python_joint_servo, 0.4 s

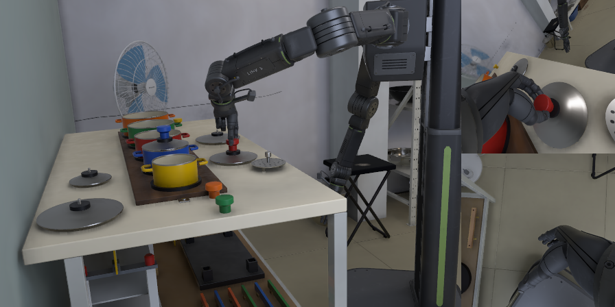R joints 7 23 -59 26 132 -11 28, 275 -276 442, 27 72 -64, 10 -68 -73, 81, tips 13 -10 103, 18 89 104, 3 90 105, -11 90 102, -24 88 86. L joints 91 68 -111 83 132 -61 -84, 487 351 908, 0 1 -100, -15 99 1, 28, tips 12 -18 104, 19 -59 105, 5 -58 104, -8 -35 47, -18 -35 43. Torso joints 728. Base. Camera 172 1572 1177, 25 -94 -24, -97 -24 -6
right.servo_j([0.121, 0.403, -1.028, 0.449, 2.299, -0.196, 0.489])
right.gripper.move(0.081)
right.move_thumb(0.013, -0.010, 0.103)
right.move_index(0.018, 0.089, 0.104)
right.move_middle(0.003, 0.090, 0.105)
right.move_ring(-0.011, 0.090, 0.102)
right.move_little(-0.024, 0.088, 0.086)
left.servo_j([1.594, 1.189, -1.933, 1.444, 2.301, -1.064, -1.466])
left.gripper.move(0.028)
left.move_thumb(0.012, -0.018, 0.104)
left.move_index(0.019, -0.059, 0.105)
left.move_middle(0.005, -0.058, 0.104)
left.move_ring(-0.008, -0.035, 0.047)
left.move_little(-0.018, -0.035, 0.043)
torso.move(0.728)
base.move(0.000, 0.000, 0.000)

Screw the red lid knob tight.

right.servo_j([0.119, 0.410, -1.036, 0.462, 2.298, -0.189, 0.500])
left.servo_j([1.567, 1.122, -1.902, 1.340, 2.334, -1.242, -1.682])
left.gripper.move(0.029)
left.move_thumb(0.012, -0.017, 0.104)
left.move_index(0.019, -0.060, 0.105)
left.move_middle(0.004, -0.059, 0.104)
